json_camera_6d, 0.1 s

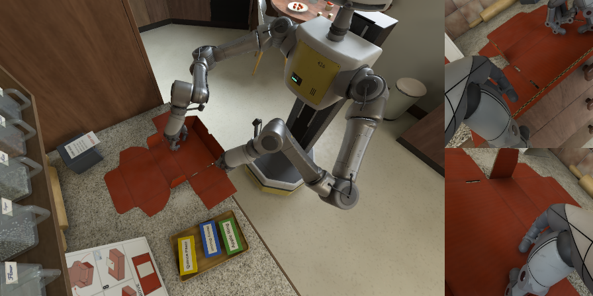R -182 -19 881, 6 54 84, -48 75 -45, 15, tips 16 29 120, 18 72 120, 7 47 77, -11 44 68. L 28 62 787, -9 39 92, 94 -26 20, 24, tips 15 -22 122, 17 -79 123, 7 -47 80, -11 -43 71. Base. Camera 1647, 0 -52 -85
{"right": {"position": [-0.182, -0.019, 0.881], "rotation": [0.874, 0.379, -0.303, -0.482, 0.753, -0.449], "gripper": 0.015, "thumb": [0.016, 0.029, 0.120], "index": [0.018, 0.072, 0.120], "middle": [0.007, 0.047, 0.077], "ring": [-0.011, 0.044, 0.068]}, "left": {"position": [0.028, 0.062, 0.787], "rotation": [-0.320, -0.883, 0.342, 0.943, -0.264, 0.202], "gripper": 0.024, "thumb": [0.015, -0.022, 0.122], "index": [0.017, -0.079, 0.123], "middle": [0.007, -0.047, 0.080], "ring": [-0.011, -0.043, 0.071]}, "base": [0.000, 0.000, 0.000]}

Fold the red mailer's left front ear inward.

{"right": {"position": [-0.182, -0.015, 0.888], "rotation": [0.874, 0.380, -0.301, -0.481, 0.757, -0.441], "gripper": 0.014, "thumb": [0.015, 0.029, 0.121], "index": [0.017, 0.072, 0.122], "middle": [0.007, 0.047, 0.074], "ring": [-0.011, 0.044, 0.066]}, "left": {"position": [0.028, 0.063, 0.787], "rotation": [-0.320, -0.883, 0.343, 0.943, -0.264, 0.201], "gripper": 0.024, "thumb": [0.015, -0.022, 0.122], "index": [0.017, -0.078, 0.123], "middle": [0.007, -0.047, 0.080], "ring": [-0.011, -0.043, 0.071]}, "base": [0.000, 0.000, 0.000]}
